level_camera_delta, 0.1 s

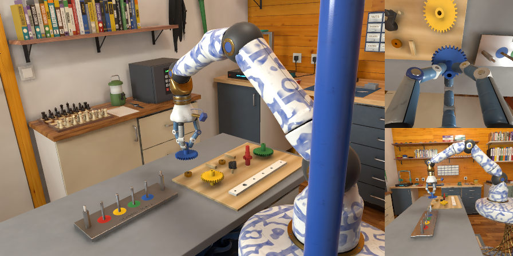R -51 434 1070, 0 100 0, -96 0 -28, 12, tips 0 -13 146, 12 7 146, -12 7 146. Base. Camera 573, -2 33 94, 100 7 0

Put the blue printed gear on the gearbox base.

R461500463499501500488t500511494i486492492m514492492 B500500500
